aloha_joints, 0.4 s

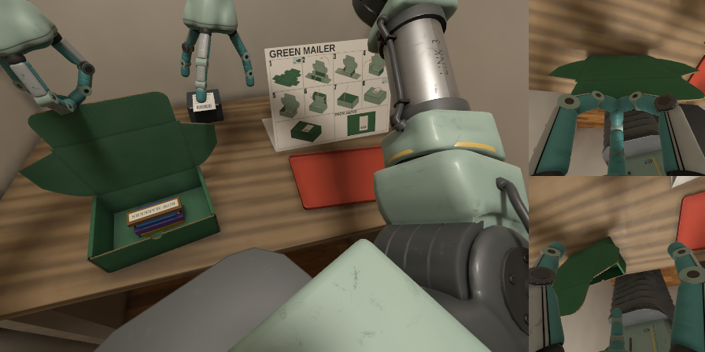R joints 123 39 -104 79 -96 120 -18, 512 -226 1086, -7 19 -98, -95 -33 0, 142, tips 0 -82 146, 71 41 146, -71 41 147. L joints 118 9 -93 64 -105 124 -58, 532 13 1104, -2 -9 -100, 30 -95 8, 0, tips 0 7 132, 7 -4 132, -6 -4 132. Torso joints 270. Base. Head -36 49. Camera 88 -48 1303, 53 -39 -75, -59 -81 0
[2.058, 0.160, -1.615, 1.120, -1.838, 2.159, -1.011, 0.00, 0.000, 0.007, 0.132, 0.007, -0.004, 0.132, -0.006, -0.004, 0.132, 2.144, 0.675, -1.819, 1.387, -1.678, 2.086, -0.314, 1.00, 0.000, -0.082, 0.146, 0.071, 0.041, 0.146, -0.071, 0.041, 0.147, 0.270, 0.000, 0.000, 0.000, -0.628, 0.847]

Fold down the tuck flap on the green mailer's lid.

[1.971, 0.257, -1.537, 1.396, -1.866, 2.088, -0.792, 0.00, 0.000, 0.005, 0.131, 0.003, -0.001, 0.131, -0.002, -0.001, 0.130, 2.139, 0.671, -1.822, 1.377, -1.678, 2.085, -0.321, 1.00, 0.000, -0.082, 0.146, 0.071, 0.041, 0.146, -0.071, 0.041, 0.147, 0.270, 0.000, 0.000, 0.000, -0.626, 0.848]
